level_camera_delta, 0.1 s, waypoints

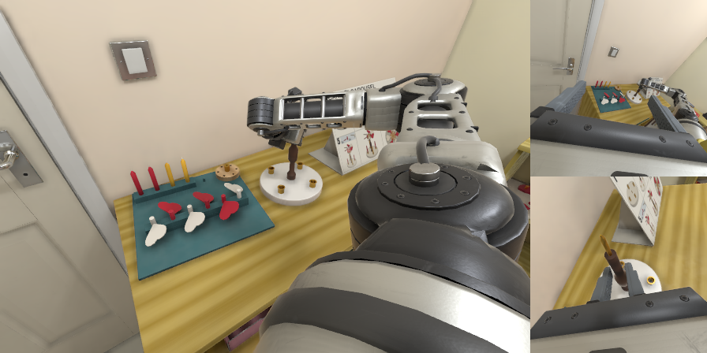R 82 314 604, 42 62 67, 85 0 -53, 24. L -346 -11 -64, 9 17 98, 98 -20 -5, 110. Base. Head -58 37. Camera 488, 0 60 80, 100 0 0

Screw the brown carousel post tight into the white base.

R500496498494500504500 L500500501 B500500500 E505499
